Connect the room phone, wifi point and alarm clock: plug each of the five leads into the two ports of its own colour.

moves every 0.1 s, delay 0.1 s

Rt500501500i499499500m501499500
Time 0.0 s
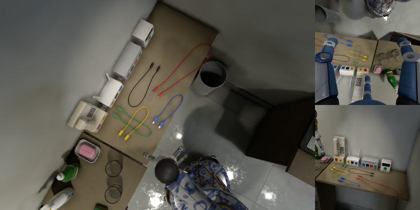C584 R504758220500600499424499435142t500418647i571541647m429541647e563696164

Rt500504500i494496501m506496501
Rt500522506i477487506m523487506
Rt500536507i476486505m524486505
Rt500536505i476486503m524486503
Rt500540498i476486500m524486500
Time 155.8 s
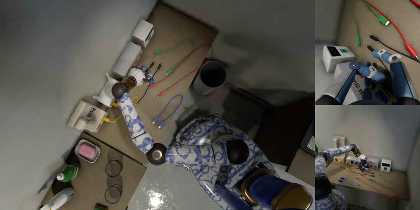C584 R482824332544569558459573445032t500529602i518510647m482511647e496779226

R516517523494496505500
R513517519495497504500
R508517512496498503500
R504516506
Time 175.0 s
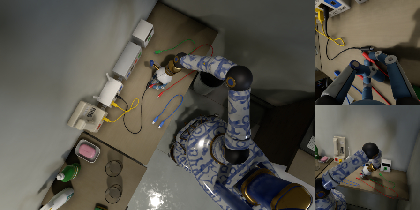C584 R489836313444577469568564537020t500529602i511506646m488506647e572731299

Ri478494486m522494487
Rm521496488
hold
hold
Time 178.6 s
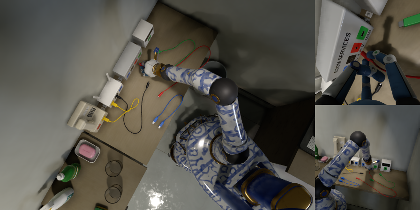C584 R476830338450579534567561457018t500529603i511500645m489501645e555720285

R495499503
R495499503
R495499503
R495499502
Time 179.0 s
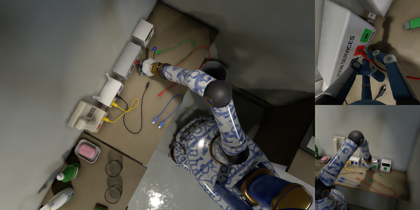C584 R474830339450579535567561456018t500529603i511500645m489501645e550721283

R496499501
hold
hold
R499500502500496499500
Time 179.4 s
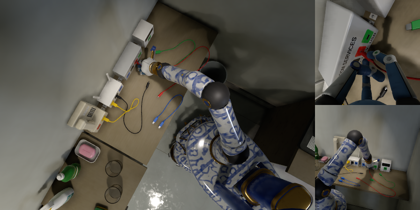C584 R473829339450579535566561456018t500529603i511501645m489501645e548721282

R499500503499493498500
R498499503499494497500
R498499502499497497500
R497499500499503498500
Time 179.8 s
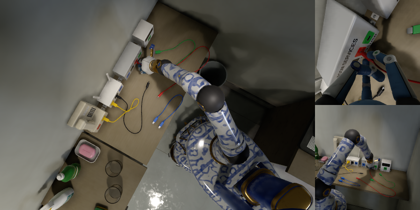C584 R473829340450582530572558461018t500529603i511501645m489501645e543721279

R496499498499508498500
R496499497500511499500
R496500498501511501500
R498502500501505502500
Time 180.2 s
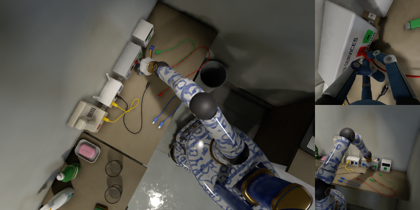C584 R472829339455583534569556453018t500529603i511501645m489502645e537720272

R498502501501498502500
R499501503501492501500
R500500504500488500500
hold
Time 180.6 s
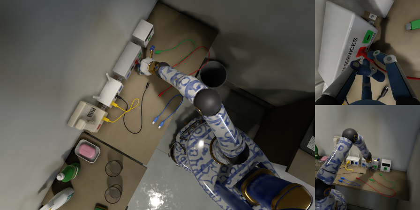C584 R473829340452581534569558456018t500529603i511502645m489502645e540720276

R498500501499499499500
R497500500500503499500
R497500499500504500500
R498501500500503501500
